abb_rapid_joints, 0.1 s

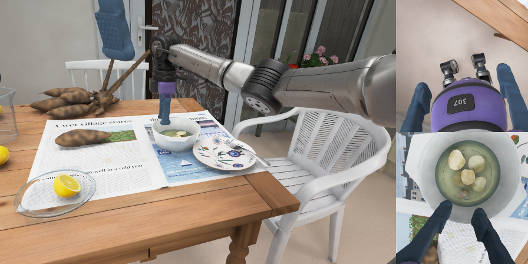R joints 62 43 -33 43 -131 98 -54, 583 -567 96, 0 0 -100, -66 75 0, 32. L joints 113 1 -78 86 113 -103 90, 372 -62 377, 0 0 -100, 0 -100 0, 100. Torso joints 175. Camera 212 70 414, 33 -83 -44, -91 -41 9
T_ROB_R: MoveAbsJ [62.3,43.5,-33.2,43.4,-130.6,98.2,-54.4], vmax, fine, tool0;
T_ROB_R: g_MoveTo 32.3;
T_ROB_L: MoveAbsJ [112.9,1.3,-77.9,86.1,112.7,-103.2,89.9], vmax, fine, tool0;
T_ROB_L: g_MoveTo 100.0;
Set_torso [175.5];

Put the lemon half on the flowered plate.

T_ROB_R: MoveAbsJ [62.4,43.3,-33.3,43.6,-130.6,98.4,-54.6], vmax, fine, tool0;
T_ROB_R: g_MoveTo 71.3;
